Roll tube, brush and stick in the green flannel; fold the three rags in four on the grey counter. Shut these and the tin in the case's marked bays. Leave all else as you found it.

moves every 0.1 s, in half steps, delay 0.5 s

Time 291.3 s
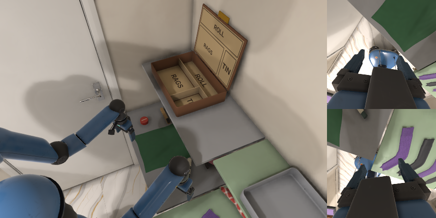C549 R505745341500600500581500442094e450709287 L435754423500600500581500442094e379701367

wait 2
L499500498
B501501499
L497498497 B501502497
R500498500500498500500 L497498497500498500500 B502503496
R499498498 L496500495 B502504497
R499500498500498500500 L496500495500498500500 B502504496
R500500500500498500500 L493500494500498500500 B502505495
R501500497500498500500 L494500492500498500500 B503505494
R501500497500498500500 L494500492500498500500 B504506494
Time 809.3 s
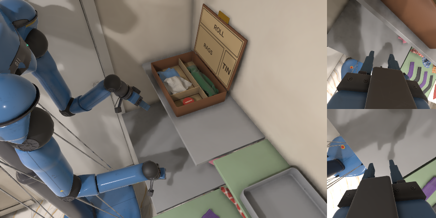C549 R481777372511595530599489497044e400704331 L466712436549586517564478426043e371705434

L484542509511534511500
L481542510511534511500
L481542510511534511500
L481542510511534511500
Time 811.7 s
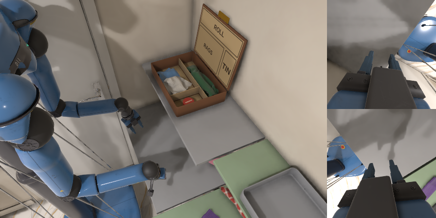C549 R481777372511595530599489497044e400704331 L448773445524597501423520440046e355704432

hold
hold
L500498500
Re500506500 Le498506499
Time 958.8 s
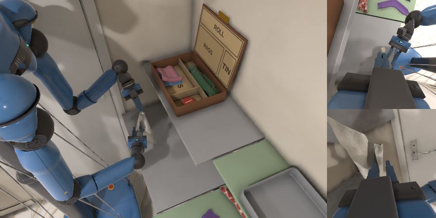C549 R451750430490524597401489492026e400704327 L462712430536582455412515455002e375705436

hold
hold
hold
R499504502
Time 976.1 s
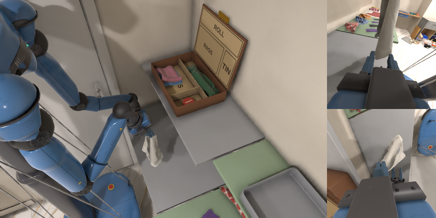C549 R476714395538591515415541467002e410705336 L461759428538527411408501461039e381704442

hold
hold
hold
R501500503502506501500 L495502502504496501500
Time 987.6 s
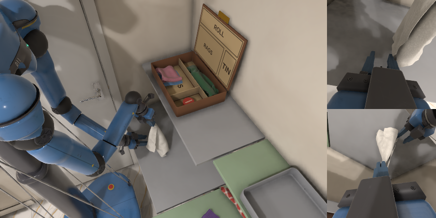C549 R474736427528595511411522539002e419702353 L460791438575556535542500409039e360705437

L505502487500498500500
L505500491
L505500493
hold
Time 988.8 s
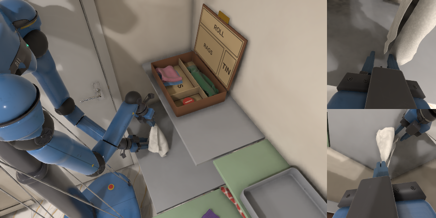C549 R474736427528595511411522539002e419702353 L462792433575556536543500410039e365705436

L510486502500500500493
L508486501
L507488498
L506492500
L506494500
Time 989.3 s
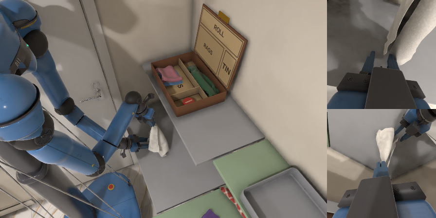C549 R474736427528595511411522539002e419702353 L463791433575556536543500410039e364705436

hold
L500498500
hold
hold
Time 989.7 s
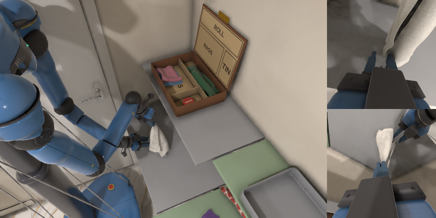C549 R474736427528595511411522539002e419702353 L464788433575556536543500410032e364705437

hold
hold
L500500500500500500468
hold
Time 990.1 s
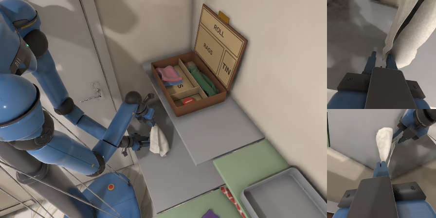C549 R474736427528595511411522539002e419702353 L465788433575556536543500410032e364705437

hold
hold
hold
hold
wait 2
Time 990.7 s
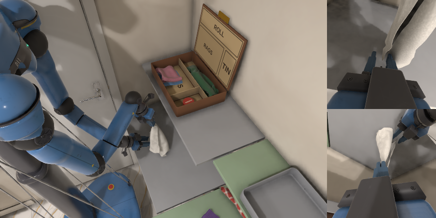C549 R474736427528595511411522539002e419702353 L465788433575556536543500410028e363705437

hold
hold
hold
hold
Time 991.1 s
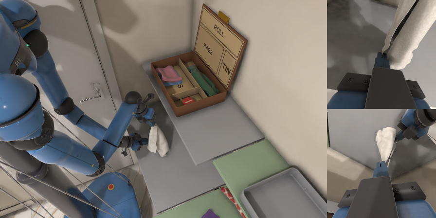C549 R474736427528595511411522539002e419702353 L465788433575556536543500410002e364705437

R500498494500496500500 L497496501499504504500
R499498487498492499500 L494490504496510509500
R499498480498492499500 L492484505494516515500
R501498477497490501500 L489482506493520519500
R501498475497488501500 L489478506493520519500
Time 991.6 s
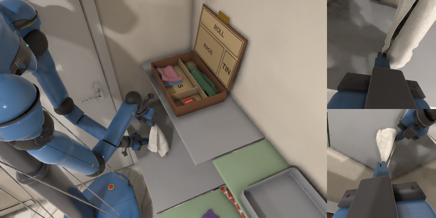C549 R474736427528595511411522539002e419702353 L465788433575556536543500410002e364705437

R501498475497488501500 L491476507495522518500
R501498475496488500500 L491478507498524516500
R501498475496488499500 L489478506498524516500
R501498475498488499500 L488476508501526515500
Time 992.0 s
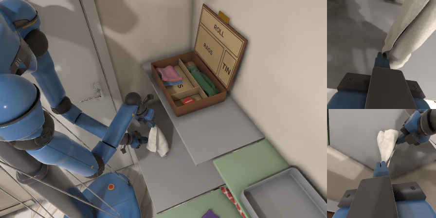C549 R474736424528595512409523535002e418703351 L464786434573562529536500407002e358704438

R501496475498490499500 L487476510501526515500
R499498474497490501500 L487476510501526515500
R501498475497488501500 L487474510501526515500
R501498475496488499500 L488474508501526515500
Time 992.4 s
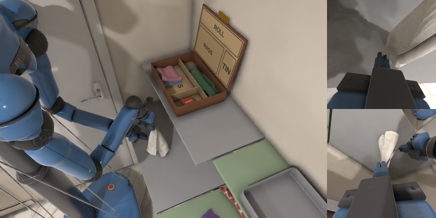C549 R474736419526596512406523526002e417704348 L462781436567573515521500402002e351703437

R501498475496490499500 L491474507501526515500
R501498475498490499500 L492474503501526515500
R499498474497488501500 L491472501501526513500
R499500476497488501500 L490472498506526513500
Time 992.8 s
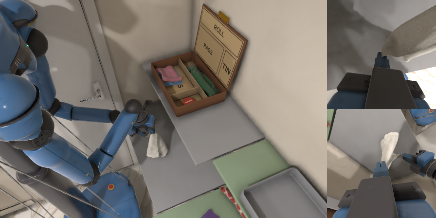C549 R474735413526596513404523518002e415704344 L459776438560580502502501400002e348703433

R499500476498488499500 L492472499508526512500
R499500474498488499500 L494470498509526510500
R499500474496488500500 L494470498512526509500
R499500474496490500500 L494470498512526509500
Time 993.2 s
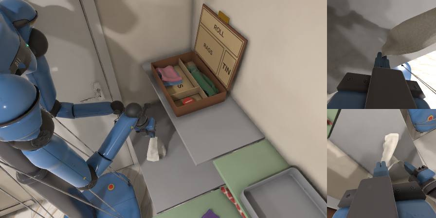C549 R475735407525596513403524509002e413705340 L457770440550586492482501402002e350703431

R498502473497490501500 L494470498509526510500
R498502473498488499500 L494468498509526510500
R497500475498488499500 L493468497511526511500
R497500475497488501500 L493468497512526509500
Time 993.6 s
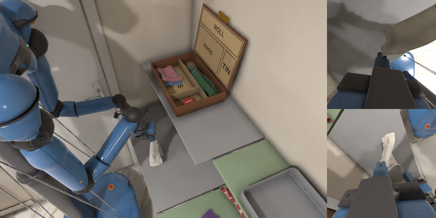C549 R474735402524596514403524500002e411705337 L455763439540591487463503407002e353704431

R499500476496488500500 L494470498510526508500
R497502475496488500500 L494470498510526508500
R497502475497488501500 L494468498510524506500
R496502477497488501500 L496468494512524502500
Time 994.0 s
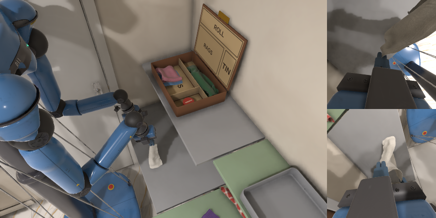C549 R474735396522597514403524491002e408705334 L454757439531594488445507417002e357704432

R496502477498488499500 L497470490513526499500
R496502477497488501500 L498468484514526497500
R496502477497490501500 L498468482514526497500
R495502481499490502500 L500472483511524498500
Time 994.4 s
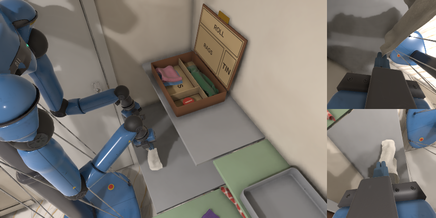C549 R474735390521597513404523482002e406705332 L452750438523597490429509430002e361705433

R496502483499492502500 L502476484509520499500
R499502487497494501500 L502482488509514499500
R499502491498494499500 L501488492506510500500
hold
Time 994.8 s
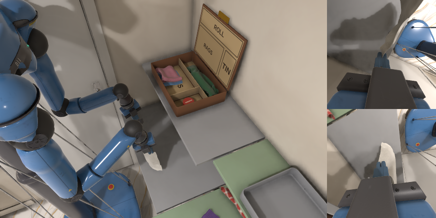C549 R473736385519597514406522473002e403705330 L452743436521598496417516446002e362705434

L501498498500502500500
hold
hold
hold
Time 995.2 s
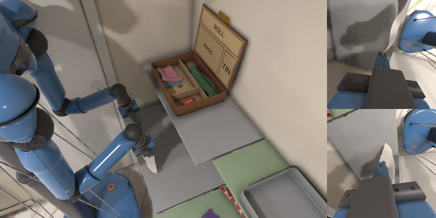C549 R472736382517598514408521467002e401705329 L452737433522598501410521461002e363705434

hold
hold
hold
hold
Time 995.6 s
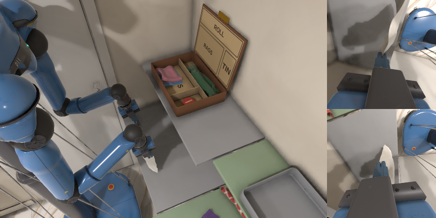C549 R472737381517598514409521465002e400705328 L452737432522598501409521463002e363705435

R495500496499500502500 L494498500
R488500493499500504500 L486498497499500502500
R480500490500500506500 L481500495499502504500
R475500488500500506500 L474500494498502506500
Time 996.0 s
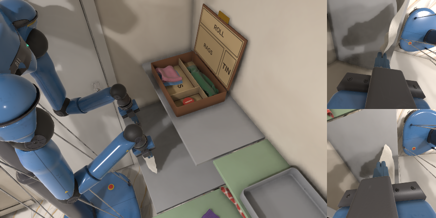C549 R472737381517598514409521465002e400705328 L452737432522598501409521463002e363705435

R473500485498500506500 L472500494497500507500
R475500488498500506500 L473500492497500507500
R474500490498500506500 L473500492498502506500
R475502488498500506500 L473502492498502506500
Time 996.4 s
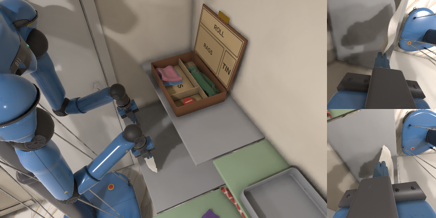C549 R470737380515598513408519465002e400704328 L450736432521598501409520463002e362705435

R478502489498500506500 L477502493
R481500493498500506500 L479502492499500504500
R485500494 L485502494499500504500
R489502496499498502500 L489500496
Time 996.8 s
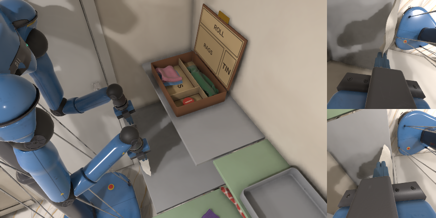C549 R465737377511599512407515466002e397704326 L444737430516599499408515463002e359705435

R494502498 L494500498
hold
hold
hold
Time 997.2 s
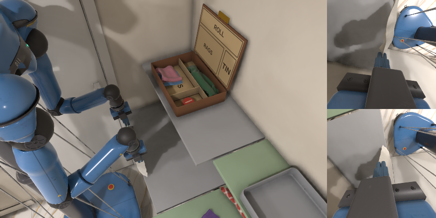C549 R460737375508599511407511465002e395703324 L439737429513599497408512464002e356704435

hold
hold
hold
hold
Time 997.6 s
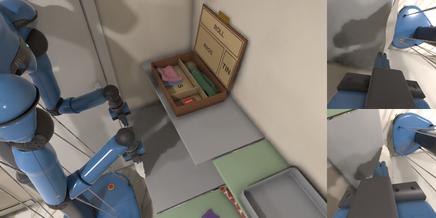C549 R459737375507599511407510465002e394703323 L438737428513599497408511464002e355704435

hold
hold
hold
hold
